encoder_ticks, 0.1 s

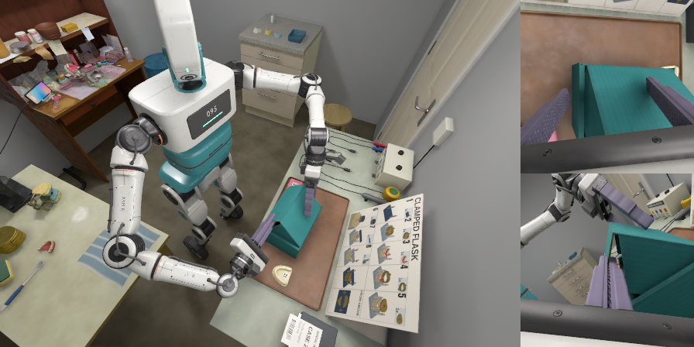R joints 49 48 -66 75 -18 69 -59, 480 -100 152, -5 100 0, 69 3 -72, 2. L joints 86 32 -87 94 -98 64 78, 556 47 126, 28 -35 -89, 21 -88 42, 122. Torso joints 397. Base. Camera 639 -439 881, -33 51 -79, 82 58 3
2607,2598,1296,2907,1845,2833,1375,2,3027,2418,1055,3114,933,2781,2936,122,397,0,0,2048

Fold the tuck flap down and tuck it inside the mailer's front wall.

2620,2609,1273,2921,1864,2817,1391,17,3028,2415,1053,3113,933,2785,2933,122,397,0,0,2048
